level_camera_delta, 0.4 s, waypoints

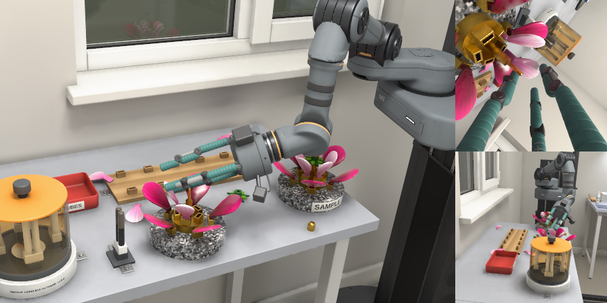R -68 612 1010, -93 34 -15, 10 -17 -98, 45. Base. Camera 746, 3 47 88, 100 -7 0

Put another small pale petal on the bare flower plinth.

R501505499502503500488
